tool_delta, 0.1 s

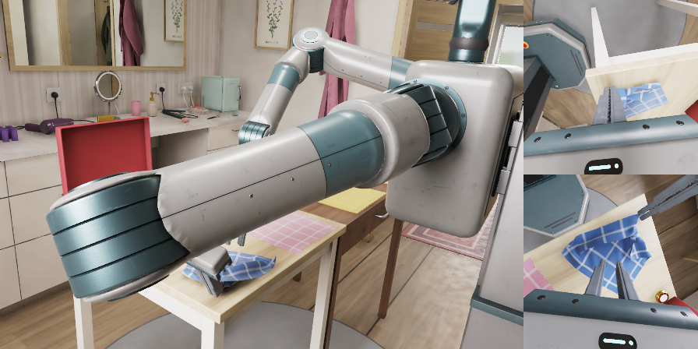R -37 463 927, -14 97 -18, -93 -19 -31, 24. L -68 508 775, 22 86 46, -83 -8 56, 2. Base. Camera 534, 2 30 95, 100 -7 0

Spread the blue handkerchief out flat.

R502532505507497478500 L500500500500500500498 B500500500
